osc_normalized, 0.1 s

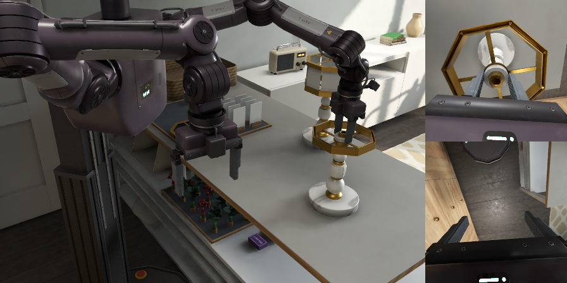R 383 -279 1120, 0 0 -100, 69 72 0, 110. L 631 257 993, 0 0 -100, 59 -81 0, 46. Base. Camera 614 -947 1594, -27 83 -48, 95 31 -1

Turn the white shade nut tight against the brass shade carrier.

[0.000, 0.000, 0.000, 0.000, 0.000, 0.000, -1.00, 0.000, 0.000, 0.000, 0.000, 0.000, -0.300, 0.33, 0.000, 0.000, 0.000]
